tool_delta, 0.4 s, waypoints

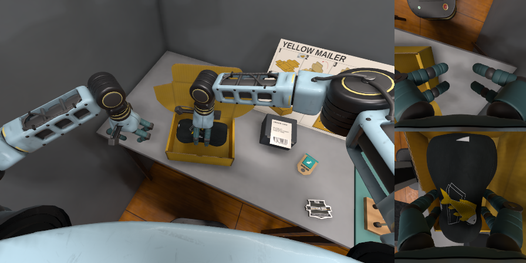R 20 559 332, -1 100 -2, 11 2 99, 76, tips 19 -45 131, 19 47 131, -19 47 131, -19 -46 131. L -213 532 296, 0 100 0, -99 0 13, 36, tips 19 26 110, 19 -26 110, -19 -26 111, -19 26 111. Base. Head 6 59. Camera 1468, 0 86 51, 100 0 0

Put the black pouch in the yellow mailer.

R500503574500500500498t500501500i500499500m500499500r500500500 L499500499500500500501t500502500i500500500m500500501r500501500 B500500500 E501500
